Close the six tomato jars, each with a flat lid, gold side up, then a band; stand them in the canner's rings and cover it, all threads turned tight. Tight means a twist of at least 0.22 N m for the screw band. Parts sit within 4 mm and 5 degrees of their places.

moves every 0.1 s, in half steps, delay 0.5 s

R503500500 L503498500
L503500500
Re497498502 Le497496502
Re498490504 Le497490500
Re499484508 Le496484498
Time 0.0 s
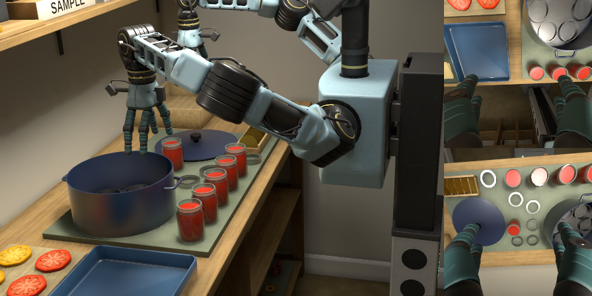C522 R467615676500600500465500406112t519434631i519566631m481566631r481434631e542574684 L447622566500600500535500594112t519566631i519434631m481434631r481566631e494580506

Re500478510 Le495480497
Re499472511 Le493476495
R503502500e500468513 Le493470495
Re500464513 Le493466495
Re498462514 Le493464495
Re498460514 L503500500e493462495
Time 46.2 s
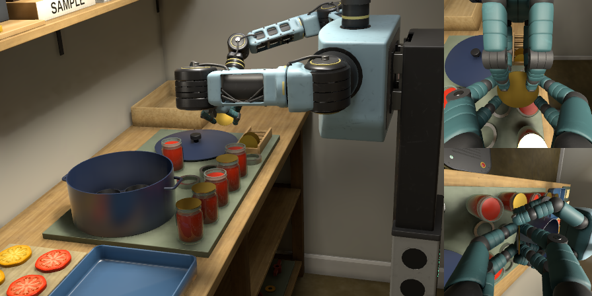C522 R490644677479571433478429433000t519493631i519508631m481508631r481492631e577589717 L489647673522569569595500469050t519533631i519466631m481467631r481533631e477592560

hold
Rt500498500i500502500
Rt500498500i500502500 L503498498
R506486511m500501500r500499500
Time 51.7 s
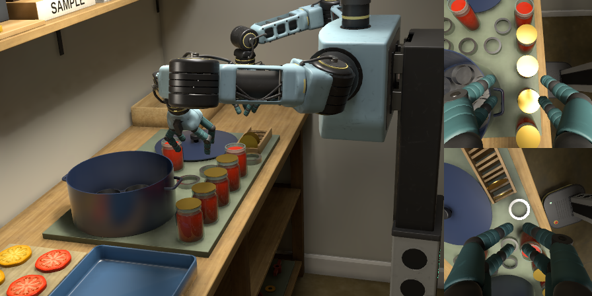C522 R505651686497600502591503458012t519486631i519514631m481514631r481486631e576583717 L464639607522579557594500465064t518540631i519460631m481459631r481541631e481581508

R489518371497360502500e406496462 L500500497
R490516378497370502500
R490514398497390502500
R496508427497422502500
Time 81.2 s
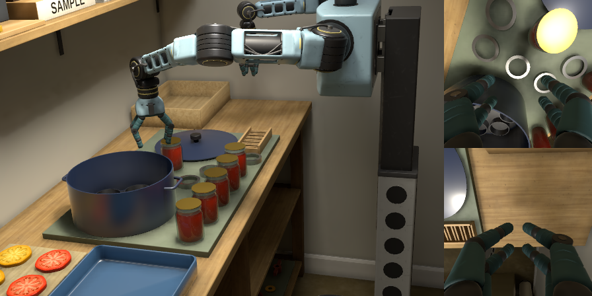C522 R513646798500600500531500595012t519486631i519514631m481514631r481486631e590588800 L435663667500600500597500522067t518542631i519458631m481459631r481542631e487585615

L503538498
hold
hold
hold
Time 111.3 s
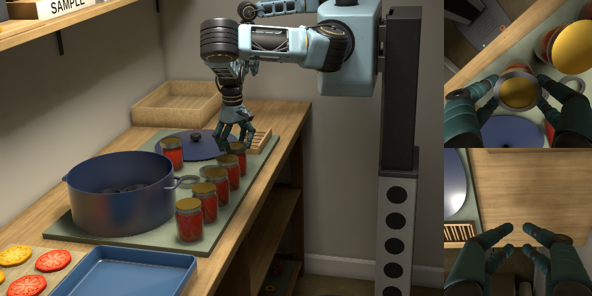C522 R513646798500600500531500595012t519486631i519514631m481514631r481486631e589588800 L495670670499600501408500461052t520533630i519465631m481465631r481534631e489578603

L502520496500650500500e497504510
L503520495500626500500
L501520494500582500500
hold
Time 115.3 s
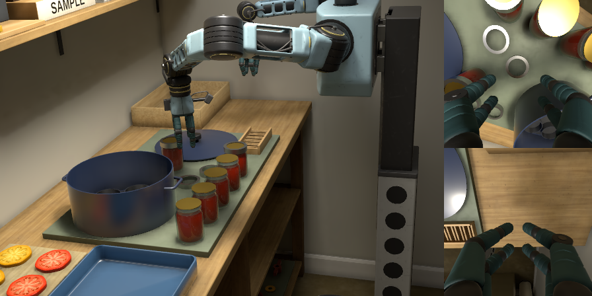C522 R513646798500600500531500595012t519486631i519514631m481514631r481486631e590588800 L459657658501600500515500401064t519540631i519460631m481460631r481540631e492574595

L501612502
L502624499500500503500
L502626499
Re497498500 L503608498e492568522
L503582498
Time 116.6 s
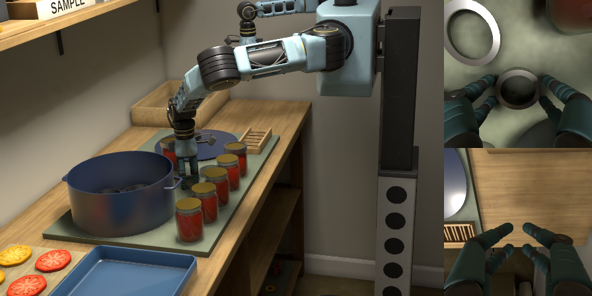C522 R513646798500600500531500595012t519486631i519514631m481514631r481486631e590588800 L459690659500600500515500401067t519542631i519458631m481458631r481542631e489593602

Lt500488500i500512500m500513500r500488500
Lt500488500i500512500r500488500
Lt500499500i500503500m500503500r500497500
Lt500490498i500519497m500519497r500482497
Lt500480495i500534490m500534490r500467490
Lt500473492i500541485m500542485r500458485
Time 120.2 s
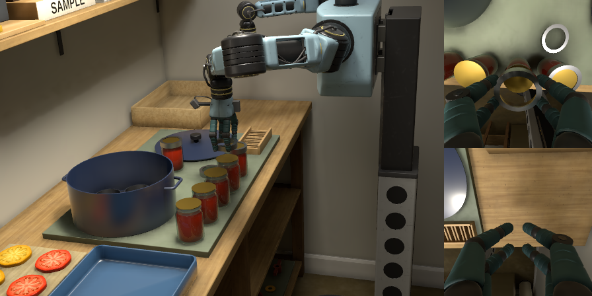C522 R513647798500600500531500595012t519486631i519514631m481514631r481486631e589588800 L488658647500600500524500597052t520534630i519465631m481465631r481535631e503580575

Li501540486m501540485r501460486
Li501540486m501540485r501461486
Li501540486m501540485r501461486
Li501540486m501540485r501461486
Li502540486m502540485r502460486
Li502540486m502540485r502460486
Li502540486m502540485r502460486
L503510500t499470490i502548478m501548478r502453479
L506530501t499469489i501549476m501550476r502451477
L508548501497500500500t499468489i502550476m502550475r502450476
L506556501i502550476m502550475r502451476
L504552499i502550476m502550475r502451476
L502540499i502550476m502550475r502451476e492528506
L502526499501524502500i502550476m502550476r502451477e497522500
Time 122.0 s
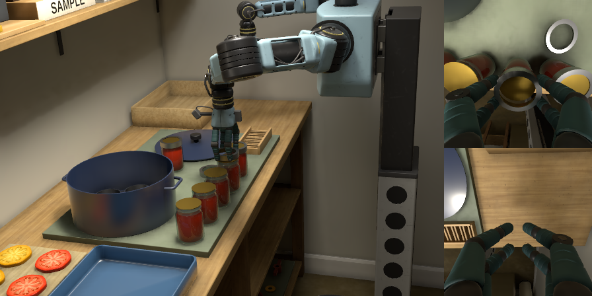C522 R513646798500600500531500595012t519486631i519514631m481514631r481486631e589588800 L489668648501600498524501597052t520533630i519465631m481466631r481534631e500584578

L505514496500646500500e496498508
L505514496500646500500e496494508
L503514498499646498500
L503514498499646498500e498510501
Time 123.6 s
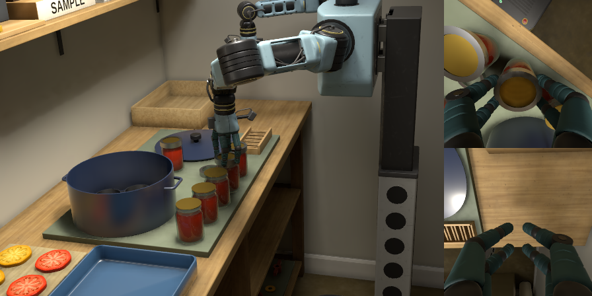C522 R513646798500600500531500595012t519486631i519514631m481514631r481486631e589588800 L489669648498600501508501400051t520533630i519465631m481465631r481534631e501585577

L503514498499646498500
L503514498498646501500e497512502
L503514498498646501500
L503514498500644500500
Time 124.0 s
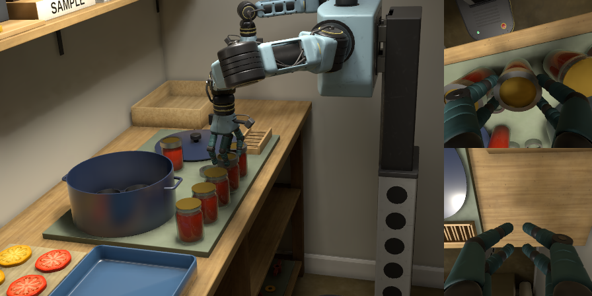C522 R513646798500600500531500595012t519486631i519514631m481514631r481486631e589588800 L489669648499600502433501426051t520533630i519465631m481466631r481535631e501585577

L503514498500644500500
L503512498500646500500
L503510498500646500500e493494511
L503508498500622500500
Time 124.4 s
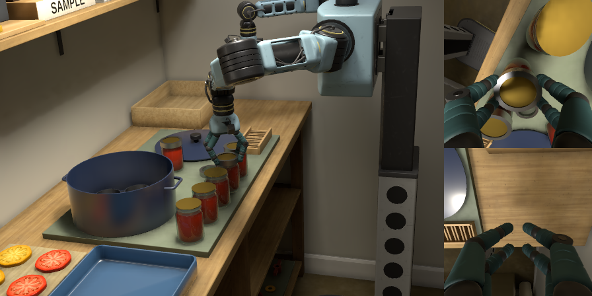C522 R513646798500600500531500595012t519486631i519514631m481514631r481486631e589588800 L489669648500600501400500508051t521533630i519465631m481466631r481535631e501585577

L505508496500578500500
hold
hold
hold
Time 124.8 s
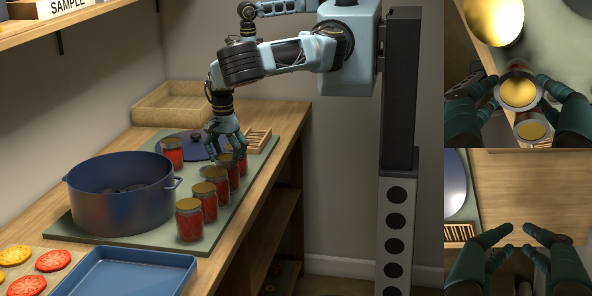C522 R513646798500600500531500595012t519486631i519514631m481514631r481486631e589588800 L488669648501600500430501571051t521533630i519465631m481466631r481534631e500585578

hold
L503504498t499476493i500539485m500540485r500461485
L505502496t499492499i500514498m500514498r500486498
Lt500501500i500499500m500499500r500501500
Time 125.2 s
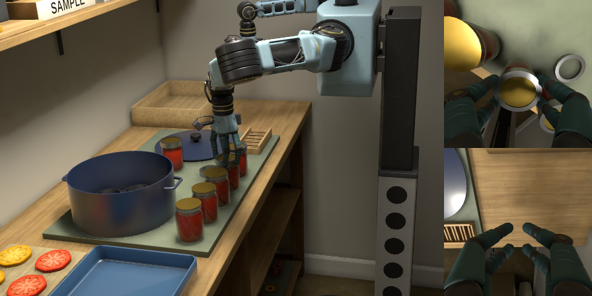C522 R513647798500600500531500595012t519486631i519514631m481514631r481486631e589588800 L489669648501600500466501594051t521533630i519465631m481466631r481534631e500584578

L503500498500494500500t500503500i500497500m500497500r500503500
L503494498500458500500t500504500i500495500m500495500r500504500
L503488498500416500500
L503486498500382500500t500502500r500502500e505502493
L503488498500368500500i500499500r500501500e503498498
L502492499500364500500
L502494499500362500500
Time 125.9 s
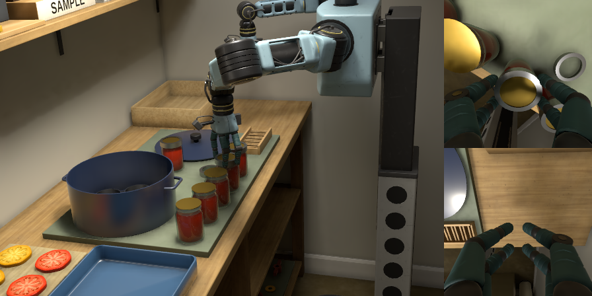C522 R513646798500600500531500595012t519486631i519514631m481514631r481486631e589588800 L489669648501600499462501592059t521537630i519462631m481462631r481538631e500584578

L502496499500362500500
L502498499500362500500t499501500e502504496
L502498499500362500500t498501501
L502500499500362500500
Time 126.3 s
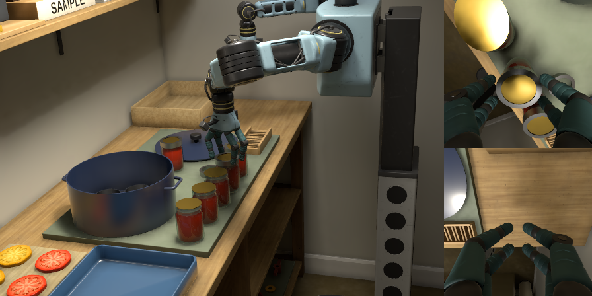C522 R513646798500600500531500595012t519486631i519514631m481514631r481486631e589588800 L489667647501600500412501547063t521539630i519460631m481460631r481540631e501585577

L502502499500362500500e500504497
L502504499500362500500
L502504499500362500500
L502506499500362500500e499506498
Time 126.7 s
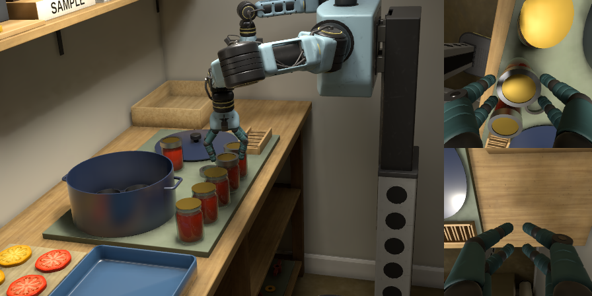C522 R513646798500600500531500595012t519486631i519514631m481514631r481486631e589588800 L489667648501600501402501481063t520539630i519460631m481460631r481540631e502585576

L500510497500362500500
L503514498500370500500
L503512498500406500500
L502508499501448502500
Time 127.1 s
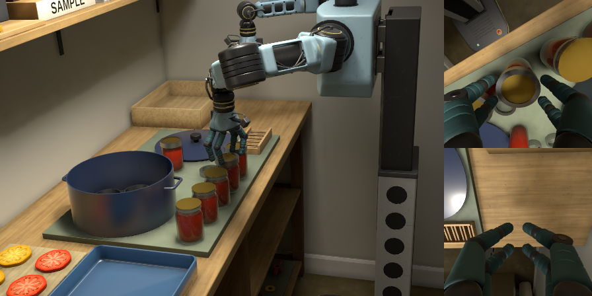C522 R513646798500600500531500595012t519486631i519514631m481514631r481486631e589588800 L489667648500600501452501412064t519540631i519460631m481460631r481540631e502587576

L502502499501480502500
L502500499
hold
hold
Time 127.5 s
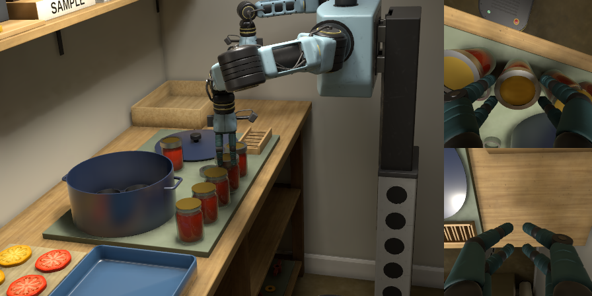C522 R513646798500600500531500595012t519486631i519514631m481514631r481486631e589588800 L489669647499600500516500401064t519540631i519460631m481460631r481540631e501588576

Lt500488500i500512500m500512500r500488500
Lt500491499i500513499m500514499r500486499
Lt500496500i500504500m500501500r500496500
Lt500490498i500517497m500517497r500484497
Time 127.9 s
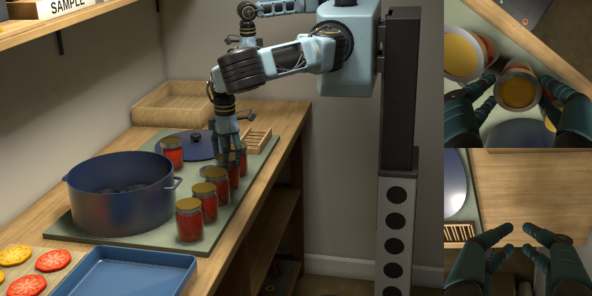C522 R513646798500600500531500595012t519486631i519514631m481514631r481486631e589588800 L489669648499600500530501405064t519540631i519460631m481460631r481540631e501589576

Lt500476494i500536489m500537489r500464489
Lt500464487i500552475m500553475r500448475
Lm500552475
Li500551475
L503500498500524500500t498467488e496492508
L502506499500570500500
L502510499500612500500
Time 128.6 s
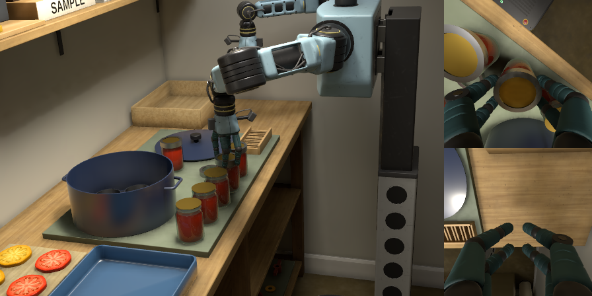C522 R513646798500600500531500595012t519486631i519514631m481514631r481486631e589588800 L489670648499600500530501405052t520533630i519465631m481464631r481535631e501589576

L502514499500638500500
L502518499499646498500e493498508
L502522499497648500500e490496513
L502522499497650500500e490496513
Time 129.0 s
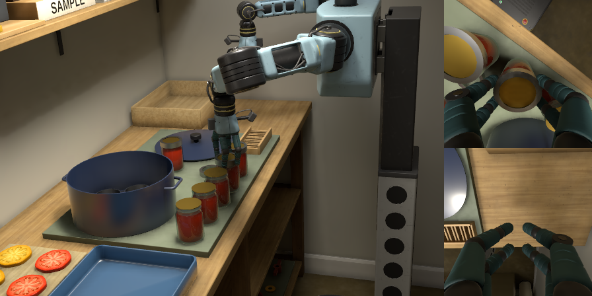C522 R513646798500600500531500595012t519486631i519514631m481514631r481486631e589588800 L489670648499600501518501402051t520533630i519465631m481465631r481534631e501588576

L503522498500650500500e493498511
L503522498499650498500e492498512
L503522498499650498500e492496509
L503522498499650498500e492498509
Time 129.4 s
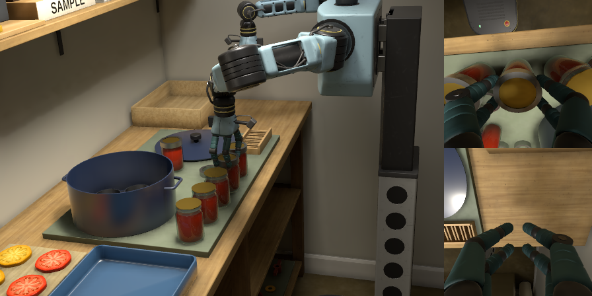C522 R513646798500600500531500595012t519486631i519514631m481514631r481486631e589587800 L489670648499600501443501418051t520533630i519466631m481465631r481534631e501587577

L503522498500650500500e495512507
L503520498500650500500e495516507
L505520496500650500500e495512507
L503520495500626500500
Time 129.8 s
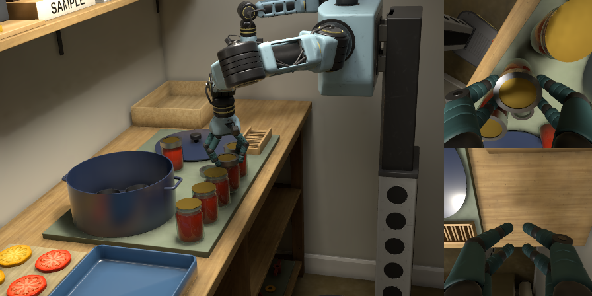C522 R513647798500600500531500595012t519486631i519514631m481514631r481486631e589587800 L489670648501600501400501498051t520533630i519466631m481465630r481534631e500585578

L503520495500582500500
L501520494
hold
hold
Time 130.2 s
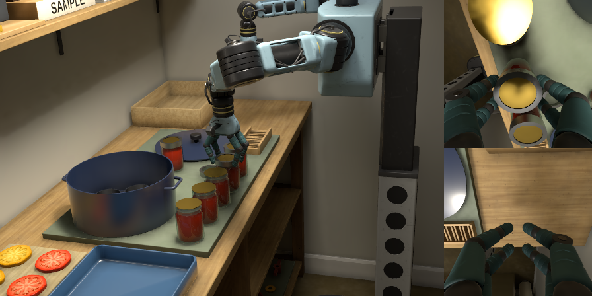C522 R513646798500600500531500595012t519486631i519514631m481514631r481486631e589587800 L489670648501600500431501572051t520533630i519466631m481465630r481534631e500586578

hold
L501508494500502500500t499474492i500540485m500540485r500460485
L501498494500500500500t500491499i500515498m500515498r500485498
L499496496t500501500i500499500m500499500r500501500
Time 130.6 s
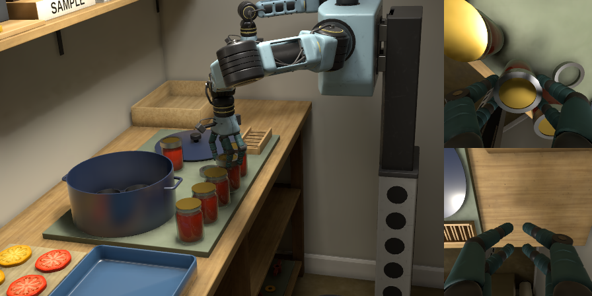C522 R513646798500600500531500595012t519486631i519514631m481514631r481486631e589587800 L489670648501600500450501587051t520533630i519466631m481465630r481534631e500586578

L499496496t500503500i500497500m500497500r500503500
Lt500505500i500496500m500495500r500505500
L503492498m500497500r500503500
L502468499500496500500i500497500m500498500r500502500
L498442504500484500500i500499500m500500499
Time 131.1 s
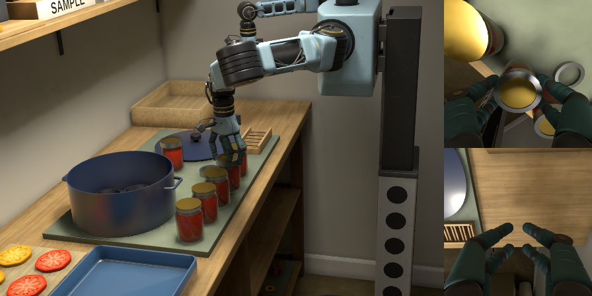C522 R513647798500600500531500595012t519486631i519514631m481514631r481486631e589588800 L489670648502600500450501587053t520534630i519464631m481464631r481536631e500586578

L492430516500452500500t499501500i500499500m500501500
L487434528498416501500m500501500e488476520
L484456538498390501500t499501501m500500501e477478536
L481478543500376500500t499501501e474484538
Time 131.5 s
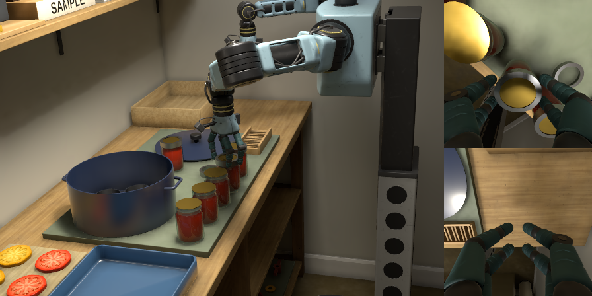C522 R513646798500600500531500595012t519486631i519514631m481514631r481486631e589587800 L489669648501600500450501587061t520538630i519461631m481460631r481540631e501585577

L480494546500372500500e472490542
L479498545500370500500e472494548
L481500543500370500500e473496550
L481500543501370502500e476496547
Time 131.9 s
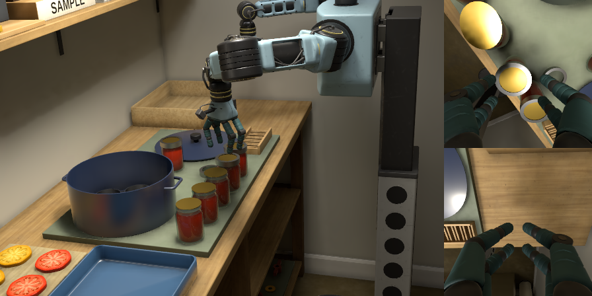C522 R513646798500600500531500595012t519486631i519514631m481514631r481486631e589587800 L487658651501600500422501562063t520539630i519460631m481460630r481540631e500582579

L481500543501372502500e477498549
L481500543500372500500e479498547
L481500543500370500500e480498549
L481500543500370500500e482498548
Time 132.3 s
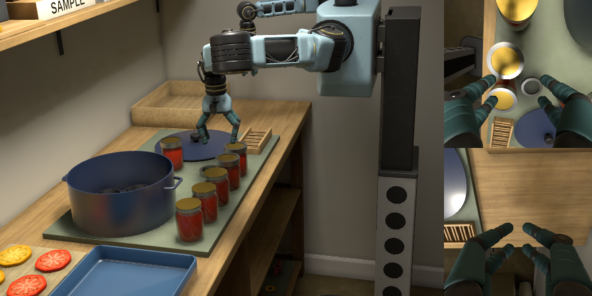C522 R513646798500600500531500595012t519486631i519514631m481514631r481486631e589588800 L483657659501600500400501494064t519540631i519460631m481460631r481540631e495580586

L481498543500372500500e483502549
L480498542500376500500e485502545
L485500535500392500500e488500540
L488500527501414502500
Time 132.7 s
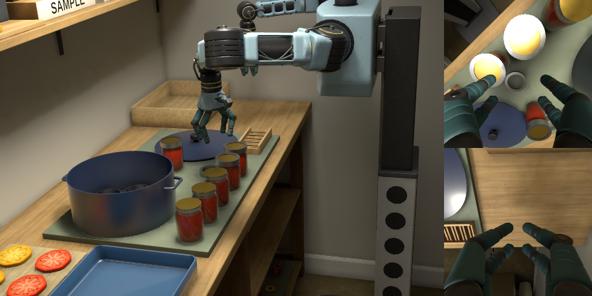C522 R513646798500600500531500595012t519486631i519514631m481514631r481486631e589588800 L480658667501600500436500423064t519540631i519460631m481460631r481540631e492580594

L494500515501446502500
hold
L500500500
hold
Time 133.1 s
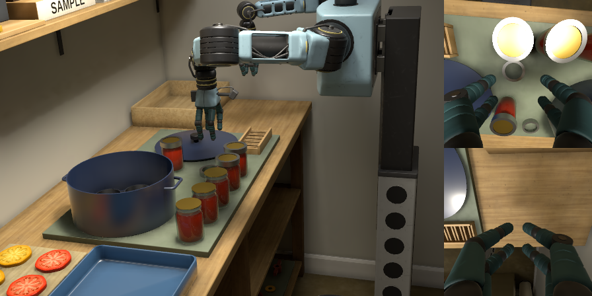C522 R513646798500600500531500595012t519486631i519514631m481514631r481486631e590587800 L477657674501600499491500400064t519540631i519460631m481460631r481540631e489579602

hold
L500530497t500502500i500498500m500498500r500502500
L500564497
L500602497
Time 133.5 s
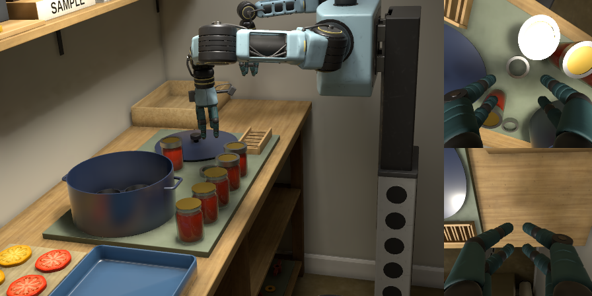C522 R513647798500600500531500595012t519486631i519514631m481514631r481486631e590587800 L476657676500600500515500401064t519540631i519460631m481460631r481540631e489579604

L500622497e491554525
Re498506501 L500626497e492556532
L502620496
L503594498
L503568498
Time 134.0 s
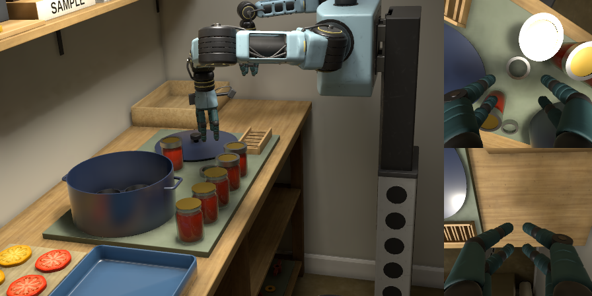C522 R513646798500600500531500595012t519486631i519514631m481514631r481486631e590587800 L475666676501600500515500401067t519542631i519459631m481459631r481541631e488583605

L502538499
hold
hold
hold
